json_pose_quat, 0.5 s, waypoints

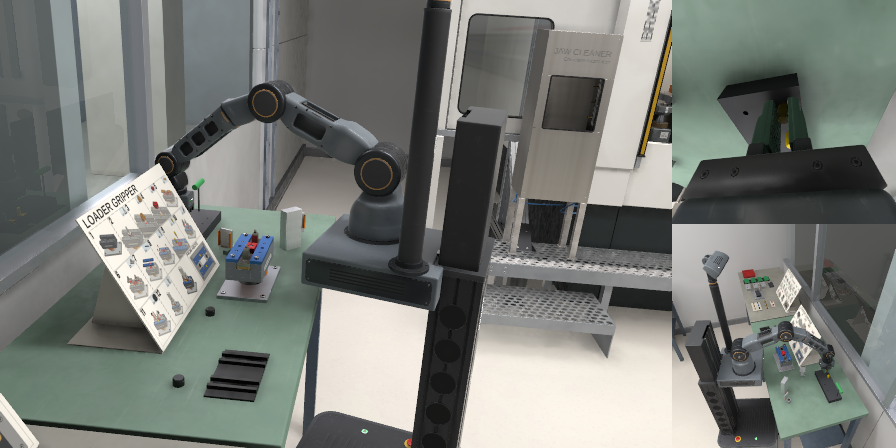R 625 22 910, 0 0 -100, 97 25 0, 13. Base. Camera -263 1348 1516, 28 -89 -34, -94 -32 6
{"arm": {"position": [0.625, 0.022, 0.910], "rotation": [0.001, -0.614, -0.789, 0.002], "gripper": 0.013}, "base": [0.000, 0.000, 0.000]}

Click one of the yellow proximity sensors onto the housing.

{"arm": {"position": [0.606, 0.031, 1.012], "gripper": 0.000}}
